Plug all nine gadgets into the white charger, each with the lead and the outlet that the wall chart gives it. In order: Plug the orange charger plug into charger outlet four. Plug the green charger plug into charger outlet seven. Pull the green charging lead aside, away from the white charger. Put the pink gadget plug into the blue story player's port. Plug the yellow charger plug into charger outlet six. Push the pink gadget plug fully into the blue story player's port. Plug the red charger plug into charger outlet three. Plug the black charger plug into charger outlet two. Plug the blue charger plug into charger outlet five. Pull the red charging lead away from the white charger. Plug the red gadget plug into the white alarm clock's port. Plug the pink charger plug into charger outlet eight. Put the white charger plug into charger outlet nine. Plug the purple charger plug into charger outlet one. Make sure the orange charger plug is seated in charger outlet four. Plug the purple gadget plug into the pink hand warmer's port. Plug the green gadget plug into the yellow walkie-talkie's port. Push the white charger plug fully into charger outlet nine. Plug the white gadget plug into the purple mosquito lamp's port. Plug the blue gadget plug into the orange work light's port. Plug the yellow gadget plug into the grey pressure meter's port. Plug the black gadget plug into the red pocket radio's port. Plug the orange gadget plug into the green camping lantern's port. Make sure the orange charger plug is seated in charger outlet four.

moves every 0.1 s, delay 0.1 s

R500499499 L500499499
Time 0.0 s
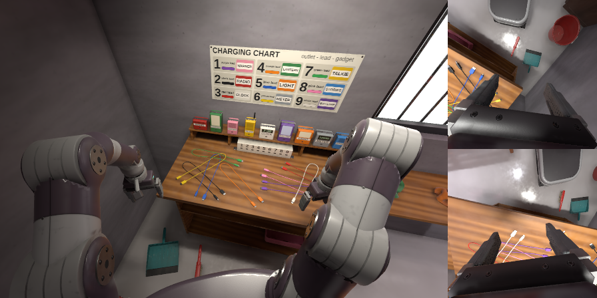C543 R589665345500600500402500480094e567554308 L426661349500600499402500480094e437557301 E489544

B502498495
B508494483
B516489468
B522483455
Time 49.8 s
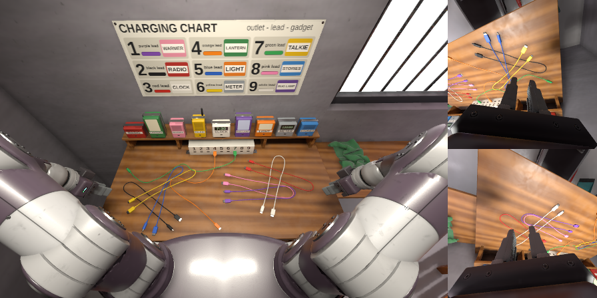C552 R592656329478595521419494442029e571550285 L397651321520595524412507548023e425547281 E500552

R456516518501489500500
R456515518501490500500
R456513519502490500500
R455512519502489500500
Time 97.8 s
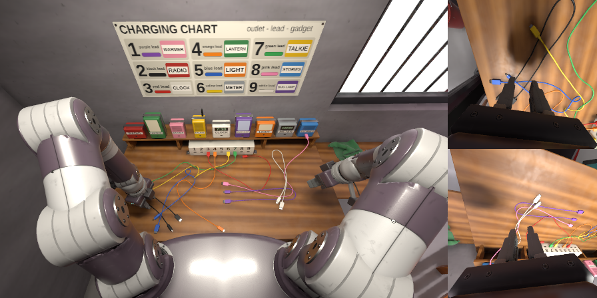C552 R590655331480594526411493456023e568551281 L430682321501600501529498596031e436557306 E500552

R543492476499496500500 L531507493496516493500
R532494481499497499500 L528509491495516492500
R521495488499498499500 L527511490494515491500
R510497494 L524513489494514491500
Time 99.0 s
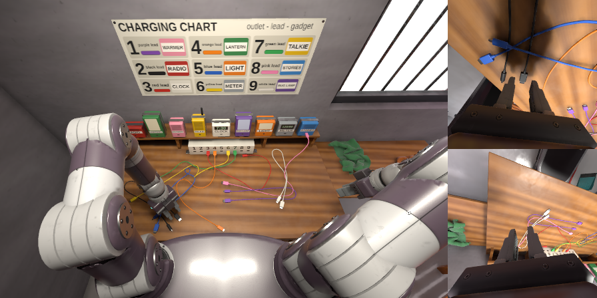C552 R605650323479595524413493451023e574550280 L450689314520597483564500577031e442567309 E500552

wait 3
R499499500
hold
R499499499
hold
hold
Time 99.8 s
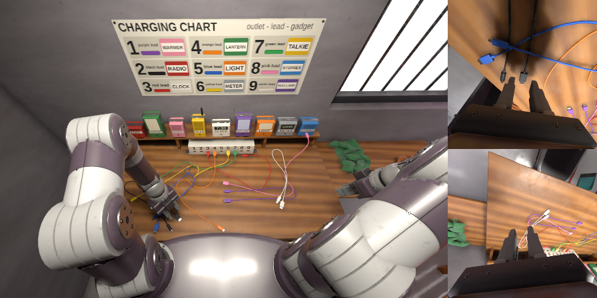C552 R605650323479595524413493451023e574550280 L450689314520597483564500577031e442567309 E500552

L500503499
L501507499500500500497
L501511500
Re500499500 L501514499e501515501
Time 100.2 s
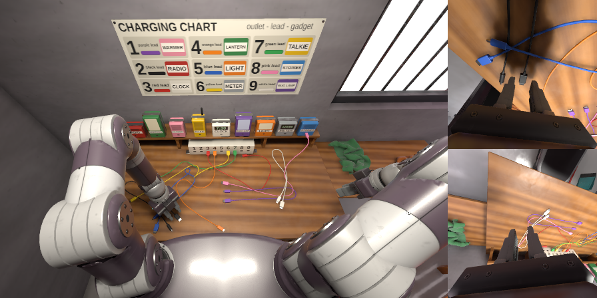C552 R605650323479595524413493451023e574550280 L451692314520597483564500577031e442569310 E500552

Re500498500 L500514499500500500500e501515499
L500511500
L500507500
L499504499
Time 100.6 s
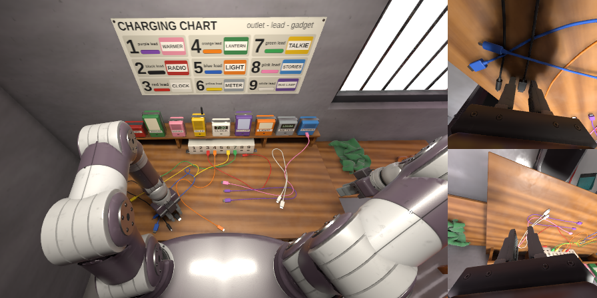C552 R605649323479595524413493451023e574549280 L451697314520596483564500577028e443574311 E500552

L499501499
hold
hold
L499501499500500500471
hold
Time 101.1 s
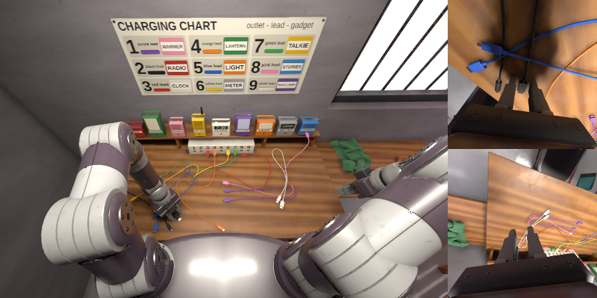C552 R604649323479595524413493451023e574549280 L451697314520597483564500577029e442574311 E500552

hold
R499500500 L500501500
hold
hold
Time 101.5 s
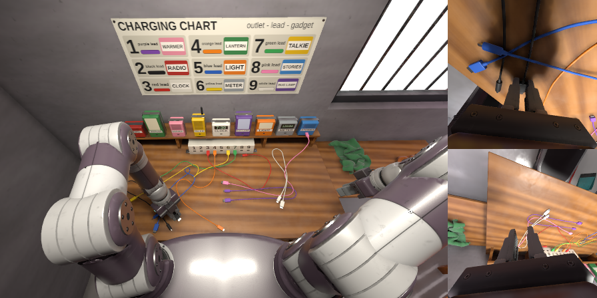C552 R604649323479595524413493451023e574549280 L451697314520597483564500577016e442574311 E500552

hold
Re500499500 L500497500e501498494
L500491500500499500500
L500483500500496500500
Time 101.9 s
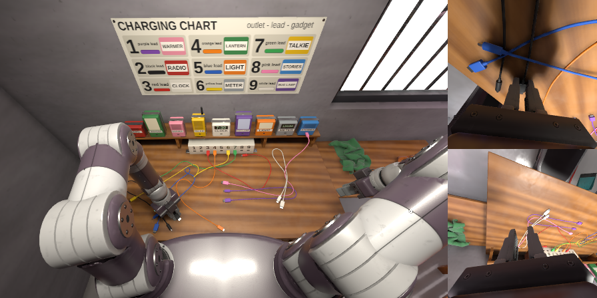C552 R604649323479595524413493451023e574549280 L451695314520597483564500577016e443572308 E500552

L501478500500493499500
L501476501500488499500
L500475503499484499500
L501477505499482500500
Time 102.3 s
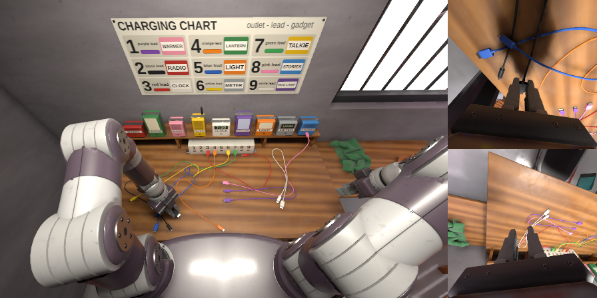C552 R604649323479595524413493451023e574549280 L451685315523596487549500587016e443564303 E500552

L502479506500481500500
L503485511500481499500
L504491516499482499500
L506495520500482499500
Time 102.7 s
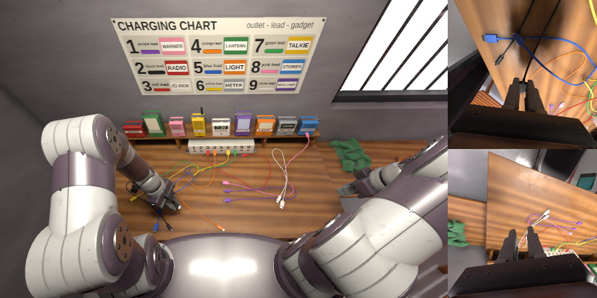C552 R604649323479595524413493451023e574549280 L453678321526596494522501598016e444559300 E500552

L507499522500481499500
L507499523501481500500
L507499523501481500500
L507499523501481499500
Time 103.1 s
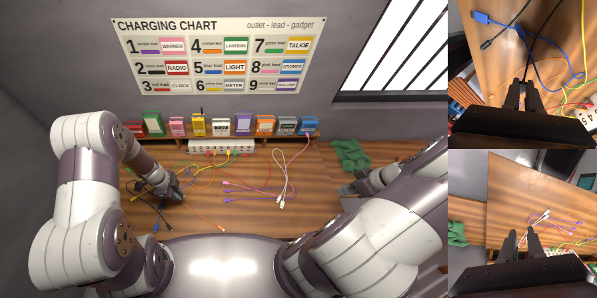C552 R604649323479595524413493451023e574549280 L456678330526596501493501600016e446559302 E500552

L507499523501481499500
L506499523501481500500
L507500523500481500500
L507499523501482499500
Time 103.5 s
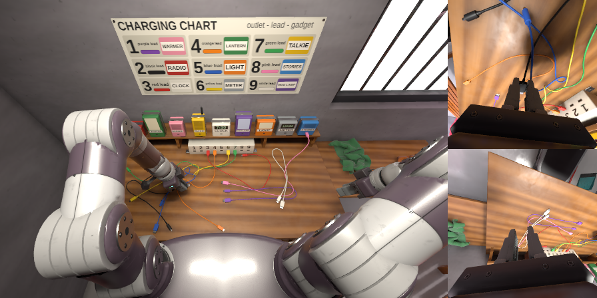C552 R604649323479595524413493451023e574549280 L459678341525596509464501593016e448560306 E500552

L507499523501482499500
L507499522501482500500
L507499523501481500500
L507499523501481499500
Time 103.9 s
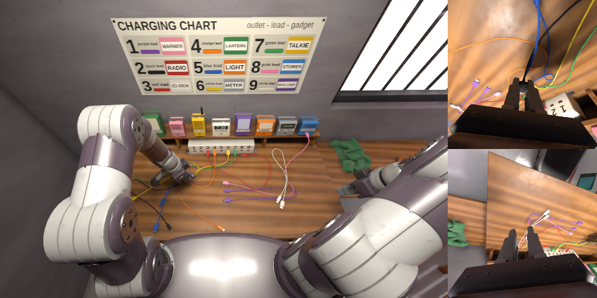C552 R604649323479595524413493451023e574549280 L463678352522596516439500579016e452561311 E500552

L507499523501482499500
L507499523501482500500
L507499523501481500500
L507498523501481500500
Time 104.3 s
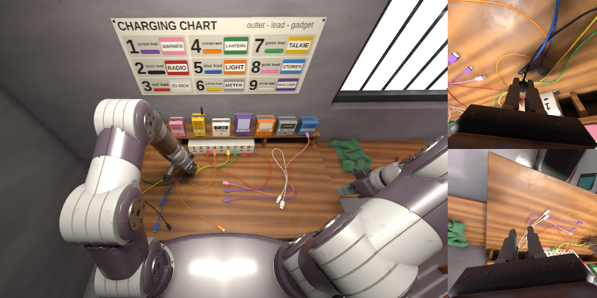C552 R604649323479595524413493451023e574549280 L466678362516596522419500558016e456562316 E500552

L507498523501481499500
L507499523501481499500
L507500523501482500500
L507503521501482499500
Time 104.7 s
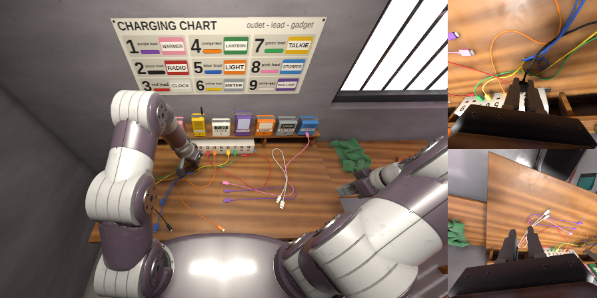C552 R604649323479595524413493451023e574549280 L469679372509596526405500533016e460563324 E500552

L506507517501481499500
L505512513501481499500
L503517510501483499500
L502518510501487500500
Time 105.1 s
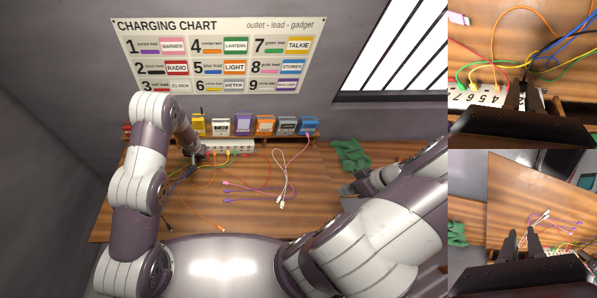C552 R604649323479595524413493451023e574549280 L471684379502596528400500506016e464569329 E500552

L500516512501492500500
L499511512501496500500
L498506508
L498502504
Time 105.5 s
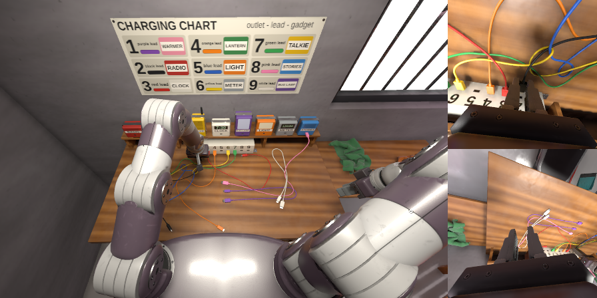C552 R604649323479595524413493451023e574549279 L471690384499596529400500498016e466576332 E500552

L499499501500500499500
hold
hold
hold
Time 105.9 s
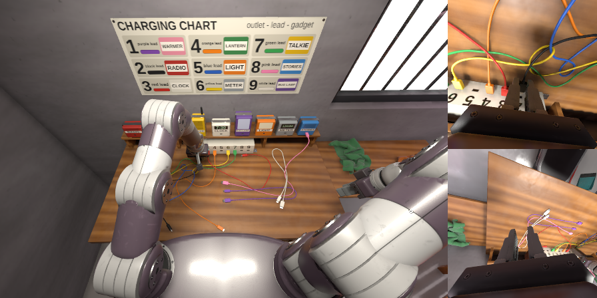C552 R604649323479595524413493451023e574549280 L471690384500596528400500498016e465576332 E500552

hold
hold
hold
hold
